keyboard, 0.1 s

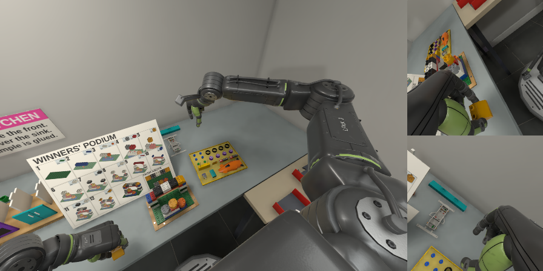R -38 404 506, 0 100 1, -51 0 86, 28, tips 15 17 124, 15 76 125, 6 44 74, -10 40 66, -21 39 59. L -263 573 84, 0 100 0, -85 0 -52, 15, tips 14 -24 124, 15 -64 125, 6 -45 63, -10 -42 56, -22 -42 51. Base. Camera 1437, 0 70 71, 100 0 0

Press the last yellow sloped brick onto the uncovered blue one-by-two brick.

L> d4 r2 w4 e4 x15
